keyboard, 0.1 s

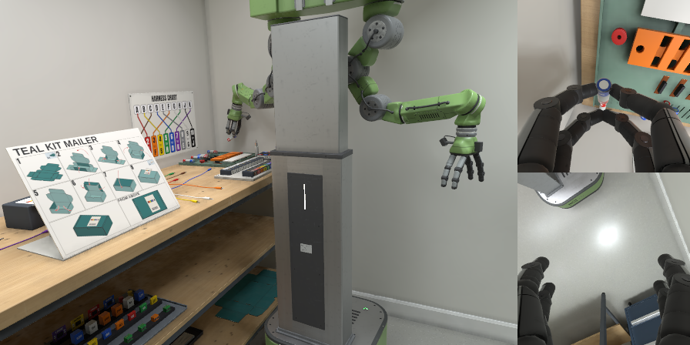R 665 333 1206, 0 100 0, 87 0 50, 126, tips 18 -74 147, 18 74 147, -18 74 147, -18 -74 147. L -165 241 2134, -24 94 25, -37 15 -92, 10, tips 18 13 145, 18 -14 146, -18 -5 145, -18 4 145. Base. Camera 370, -1 22 98, 100 5 0

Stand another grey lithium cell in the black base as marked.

L> d14 r3 s10 k1 l4 x10
